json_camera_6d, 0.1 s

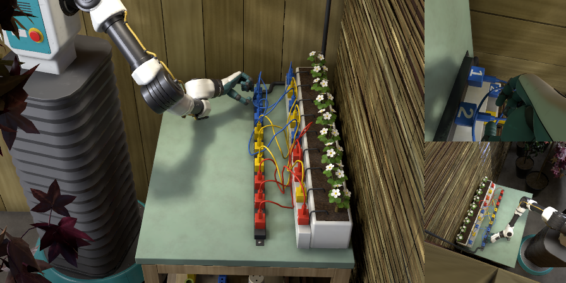R 146 -164 1970, 90 42 16, 26 -77 58, 16, tips 19 25 107, 18 67 108, 7 43 74, -10 41 66, -21 40 58. Base. Camera 1242, -4 -76 -65
{"arm": {"position": [0.146, -0.164, 1.970], "rotation": [-0.363, 0.477, 0.801, 0.258, -0.774, 0.578], "gripper": 0.016, "thumb": [0.019, 0.025, 0.107], "index": [0.018, 0.067, 0.108], "middle": [0.007, 0.043, 0.074], "ring": [-0.010, 0.041, 0.066], "little": [-0.021, 0.040, 0.058]}, "base": [0.000, 0.000, 0.000]}

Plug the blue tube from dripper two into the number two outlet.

{"arm": {"position": [0.112, -0.196, 1.950], "rotation": [-0.360, 0.478, 0.801, 0.258, -0.774, 0.578], "gripper": 0.013, "thumb": [0.018, 0.026, 0.106], "index": [0.018, 0.067, 0.108], "middle": [0.007, 0.044, 0.075], "ring": [-0.010, 0.041, 0.066], "little": [-0.021, 0.040, 0.059]}, "base": [0.000, 0.000, 0.000]}
